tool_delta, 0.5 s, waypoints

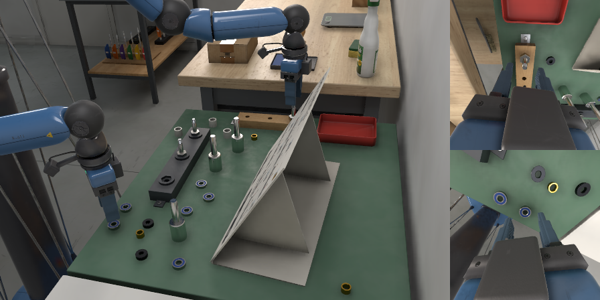R -298 614 749, 0 100 1, 45 1 -89, 50. L 160 567 1149, 0 100 0, -41 0 -91, 46. Base. Camera 669, -4 54 84, 100 7 0

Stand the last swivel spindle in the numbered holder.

R500500500 L501500543500501481500 B500500500
